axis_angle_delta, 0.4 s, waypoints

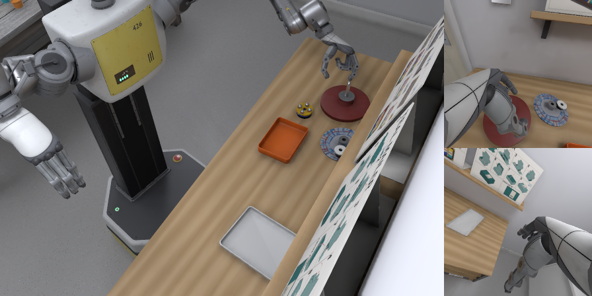R 443 -409 496, 0 0 -100, 100 0 0, 104, tips 9 -10 133, 25 112 135, 7 113 135, -11 113 131. L 551 506 151, 33 -53 -78, -83 -56 4, 40, tips 13 -12 129, 16 -90 130, 7 -47 80, -11 -44 71. Base. Camera 1070 -522 1187, -46 41 -78, 73 68 -7

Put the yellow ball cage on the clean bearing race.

right position: 0.0 0.0 0.0
left position: -6.8 -7.9 -9.7; rotation: -0.01 -0.04 1.00 6.6; gripper: 4.0; thumb: 0.0 0.1 0.0; middle: 0.0 0.0 0.0; ring: 0.0 0.0 0.0
base: 0.0 0.0 0.0
